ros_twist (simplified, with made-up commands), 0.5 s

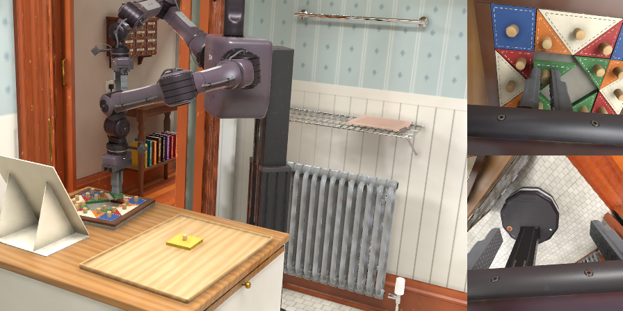R 423 -161 338, -4 3 -100, 10 -99 -4, 110. L 466 166 67, 0 0 -100, 57 82 0, 11. Base. Camera 631 2052 682, -27 -93 -25, -96 27 5

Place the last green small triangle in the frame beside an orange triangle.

right_twist: {linear: {x: 0.000, y: 0.000, z: 0.000}, angular: {x: 0.00, y: 0.00, z: 0.00}}
right_gripper: {position: 0.110}
left_twist: {linear: {x: 0.000, y: 0.001, z: -0.046}, angular: {x: 0.00, y: 0.00, z: 0.00}}
left_gripper: {position: 0.000}
cmd_vel: {linear: {x: 0.000, y: 0.000}, angular: {z: 0.000}}
